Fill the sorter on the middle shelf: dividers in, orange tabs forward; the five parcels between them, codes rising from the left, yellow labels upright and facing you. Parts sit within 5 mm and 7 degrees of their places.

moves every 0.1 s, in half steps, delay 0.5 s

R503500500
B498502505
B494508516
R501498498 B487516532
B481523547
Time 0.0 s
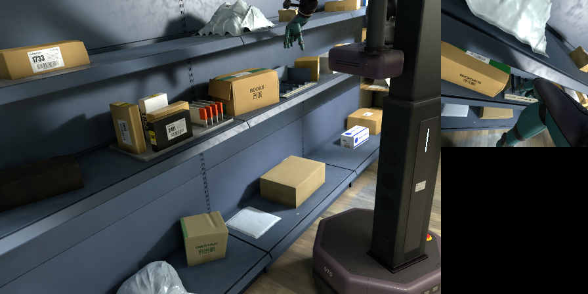C523 R572544619500600500461500592096t515488623i521606624m504606625r487607622l472604602e635427561

B476528559
B473532567
B471533570
B471533570
B473531566
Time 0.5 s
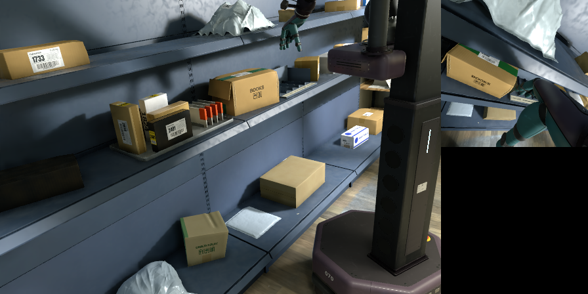C523 R563544606500600500454500589096t515488623i521606624m504606625r487607622l472604602e630427554

B477527558
B482521545
B488514530
B494507514
hold
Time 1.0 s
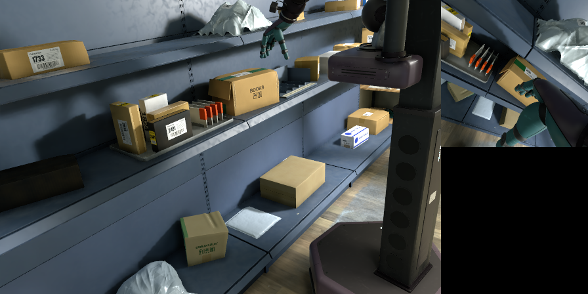C523 R541544562500600500433500574096t515488623i521606624m504606625r487607622l472604602e620427529

hold
hold
hold
hold
hold
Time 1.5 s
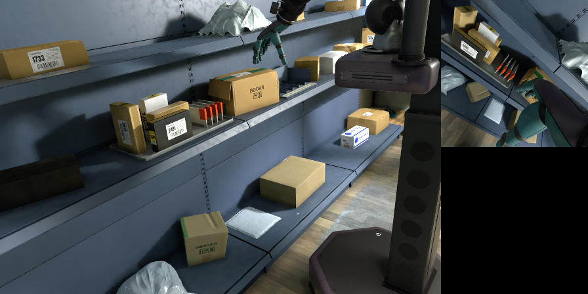C523 R537544545500600500426500567096t515488623i521606624m504606625r487607622l472604602e618427519

hold
R503500501
R503508501e500508500
R503520501e500522500
R503536501e500538500
R503550501e498548501
R503562501e489554501
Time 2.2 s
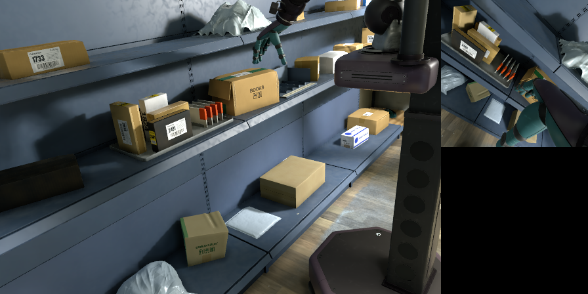C523 R536544545500600500426500567096t515488623i521606624m504606625r487607622l472604602e618427519

R503564501e488556502
R502562499e491554500
R503558501e496556500
R503556501e498556501
R503552501e502556499
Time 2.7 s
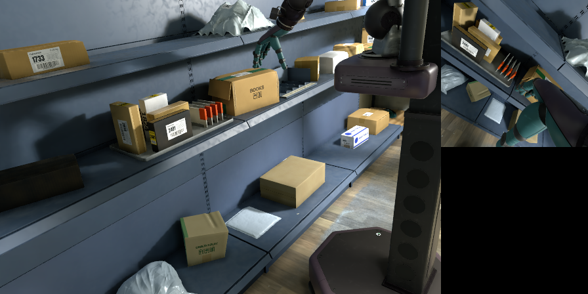C523 R536550545500600500426500567096t515488623i521606624m504606625r487607622l472604602e617434520

R501554502e500556500
R501554502e500556500
R503556501e498556501
R502554499e500556500
R503554501e502556499
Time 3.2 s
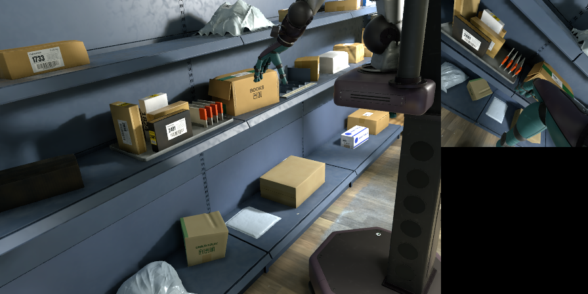C523 R536563545500600500426500567096t515488623i521606624m504606625r487607622l472604602e616445520

R503554501e502556499
R503554501e502556499
R502554499e500556500
R502554499e500556500
R501548502e507556501
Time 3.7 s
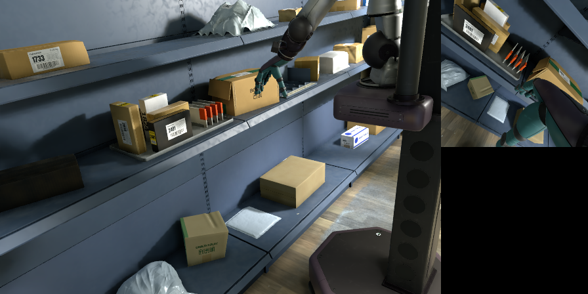C523 R536574545500600500426500567096t515488623i521606624m504606625r487607622l472604602e616456520

R501536502e515550498
R501520502e512534498
hold
hold
hold
